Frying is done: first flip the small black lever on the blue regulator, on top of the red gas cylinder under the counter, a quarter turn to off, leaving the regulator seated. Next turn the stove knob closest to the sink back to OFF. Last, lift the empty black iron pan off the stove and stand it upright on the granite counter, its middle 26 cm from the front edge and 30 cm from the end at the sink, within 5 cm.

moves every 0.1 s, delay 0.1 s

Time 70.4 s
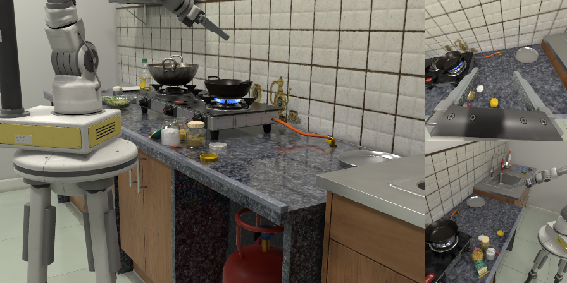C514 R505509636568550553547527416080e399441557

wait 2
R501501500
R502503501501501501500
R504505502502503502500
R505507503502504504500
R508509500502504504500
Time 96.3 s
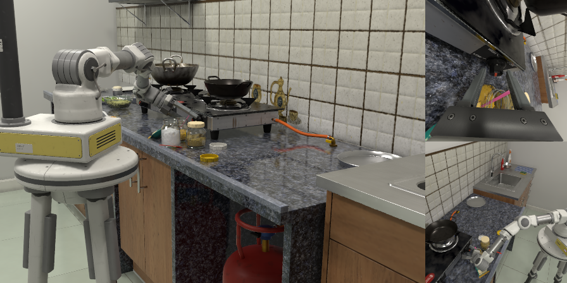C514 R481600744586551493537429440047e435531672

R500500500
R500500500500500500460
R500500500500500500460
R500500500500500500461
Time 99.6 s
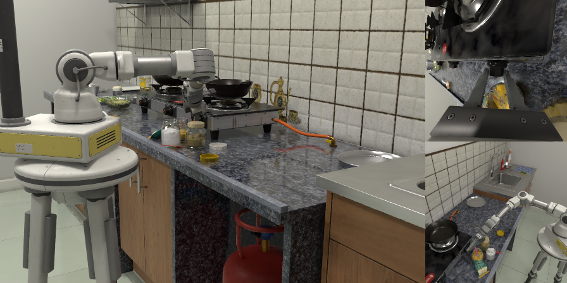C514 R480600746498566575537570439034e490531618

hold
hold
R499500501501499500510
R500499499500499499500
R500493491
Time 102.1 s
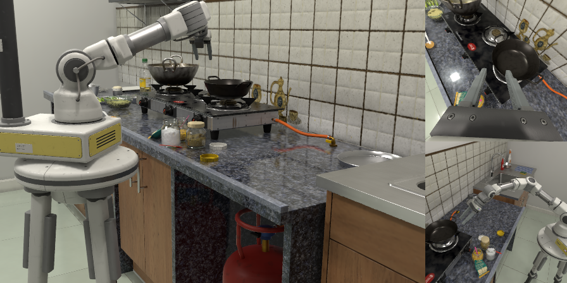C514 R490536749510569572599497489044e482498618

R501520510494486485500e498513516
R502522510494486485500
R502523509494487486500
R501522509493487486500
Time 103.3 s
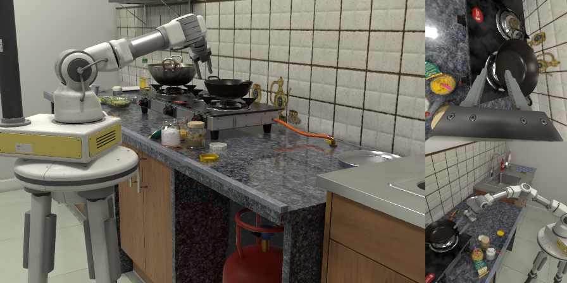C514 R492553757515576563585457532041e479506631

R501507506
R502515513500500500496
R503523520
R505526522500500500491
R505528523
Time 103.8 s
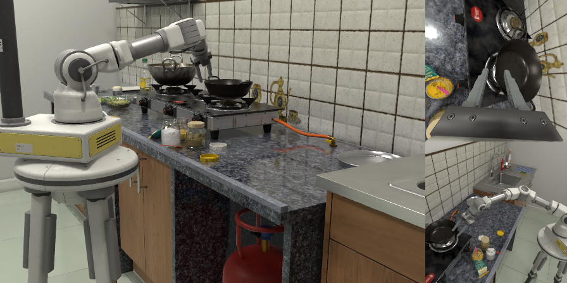C514 R492558762515576563585457532037e477510636

R505526522500500500494
R504520517
R503514512
R502507506
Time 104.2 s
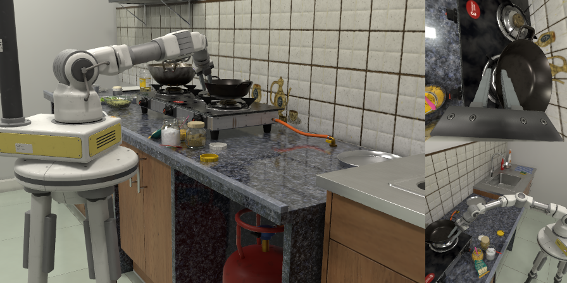C514 R494568770514576563585458532022e472519646

hold
R501500500
R500500500501500500478
hold
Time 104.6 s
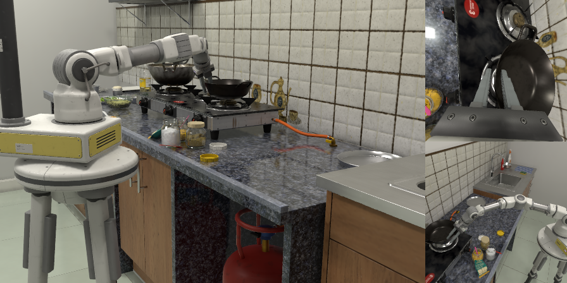C514 R495570772515576563585457532022e471520647

hold
hold
hold
hold
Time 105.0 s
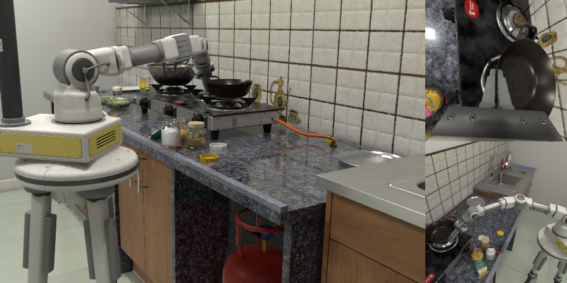C514 R495570772514576564585458532004e471520647

R500500500500500499500
R500498500
R500493500
R500485500
R501476501
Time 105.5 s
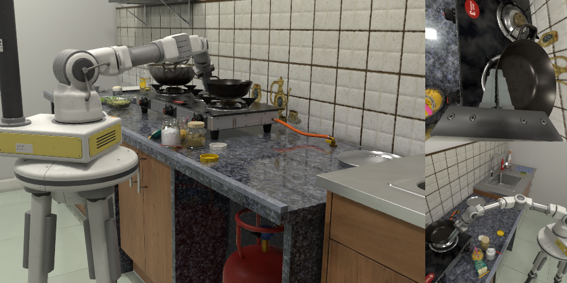C514 R494570771513577563585459532004e471520647

R501471501
R501472500501500497500
R501477500
R500485500
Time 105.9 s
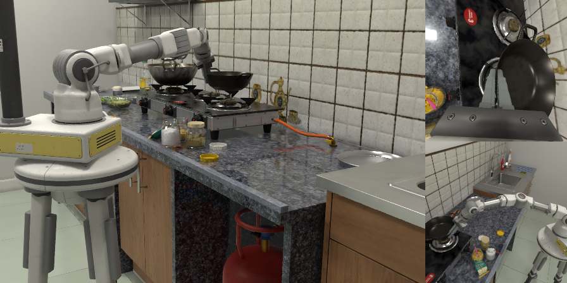C514 R495560772514577563585458532004e469516648

hold
hold
hold
R501497500501500497500
R502498498
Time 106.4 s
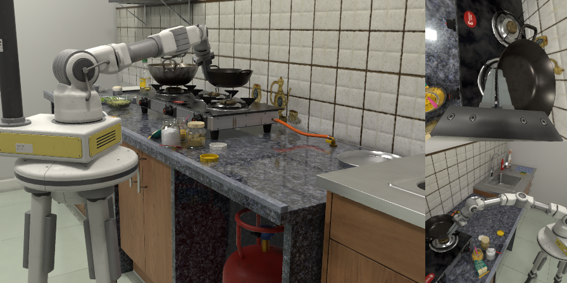C514 R494558772514576563585458532004e469515648

R506498490501502497500
R512499479501504498500
R519500464501507498500e527490465
R523502454501509499500e530489456
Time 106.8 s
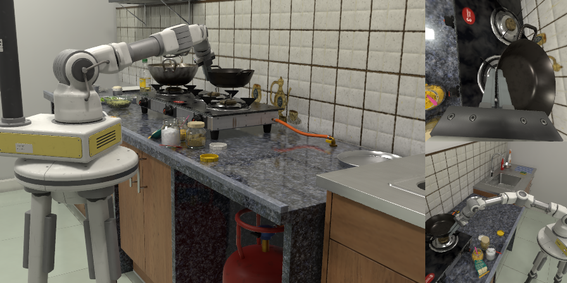C514 R496558768517576563585457530004e472513643

R525503449501510499500e526483452
R526502447501509498500
R526503446500509498500
R527503446500510498500
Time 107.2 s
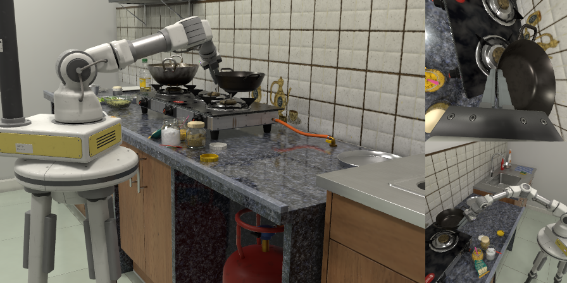C514 R506560749525576561589457518004e483507625

R526504447500510499500
R526504446500510499500
R526506445500510498500e507491458
R524508446500510498500e505493459
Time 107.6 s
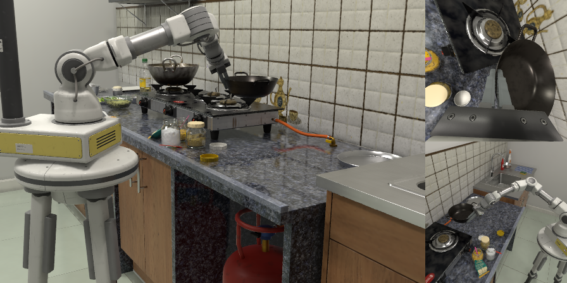C514 R516562727532576557590458505004e487501607

R522510447500509498500
R522512447500509498500
R520514446500509498500
R519517447499509499500e499499466
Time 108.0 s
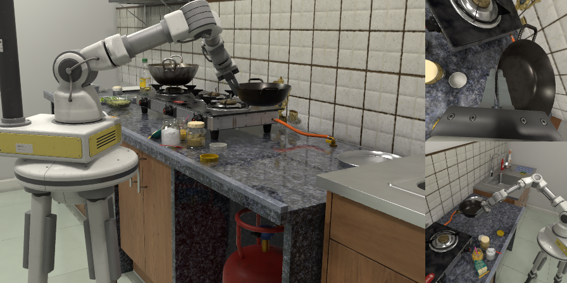C514 R524566708539575553590457494004e488498590

R517520447499509499500e499502466
R516522449500509498500e499505468
R514524449500509498500e498506468
R513526449499509498500e498510470
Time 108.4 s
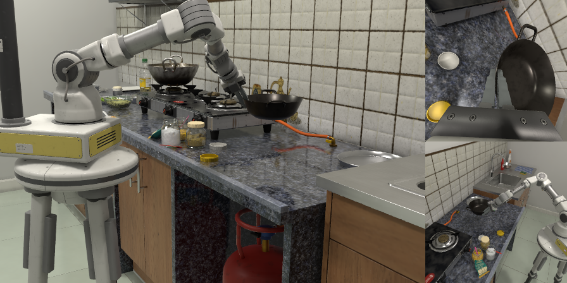C514 R532575684546576546588457481004e488499575

R512528450499508499500e498512470
R511529451499508499500e498516471
R511529452500508498500e497518470
R510529453499508498500e496519471
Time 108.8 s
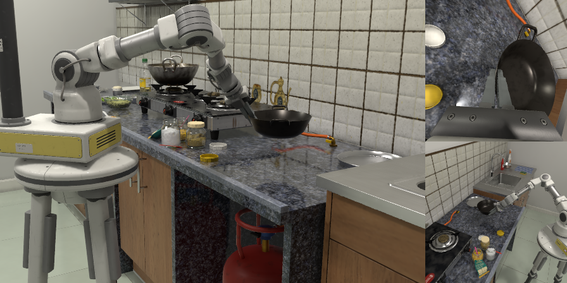C514 R537585666551576541586458472004e487504562

R508528461499506498500e497520477
R506529470498505499500e499521483
R503529484e502523491
R502526493e504523498
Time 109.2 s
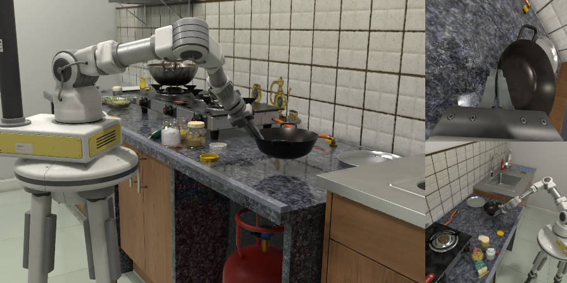C514 R541599648555576535583458463004e486512552

R500520499e504519501
R500512500e503511503
R500505500e501505500
Re500502499
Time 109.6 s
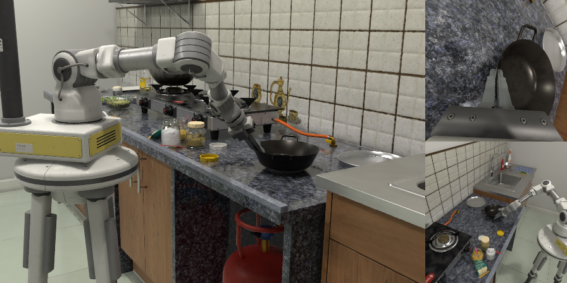C514 R541609646555576535583458462004e487519551

hold
hold
R500498500499500498500
hold
R500499500500500500524
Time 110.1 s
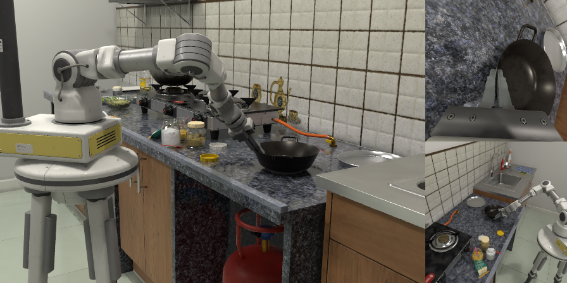C514 R541609646555576535582458462004e487520552

hold
R500500499499500499500
hold
hold
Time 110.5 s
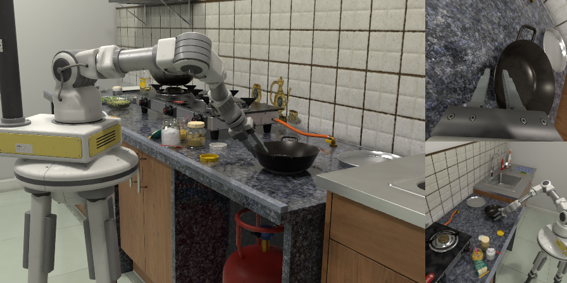C514 R541609647554576535583458462028e487520552

R499500500
R497496498
R493490495
R487482491500500500504
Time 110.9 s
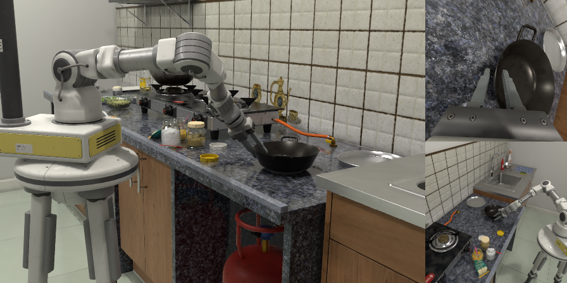C514 R541609646555576534582457463028e487519552

R482474489e489479486
R479466487500500500521e485473483
R478461486
R478458486500500500525
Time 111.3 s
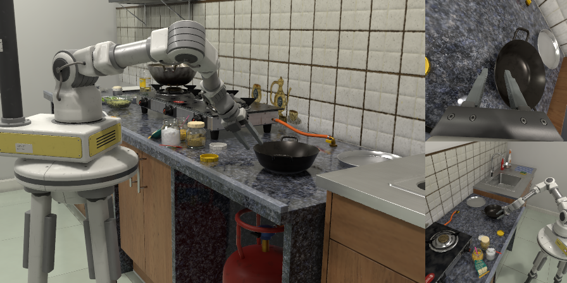C514 R534599642555576534582457463046e483511546

R479458487
R482463490500500500515e477466489
R487472492
R492483495
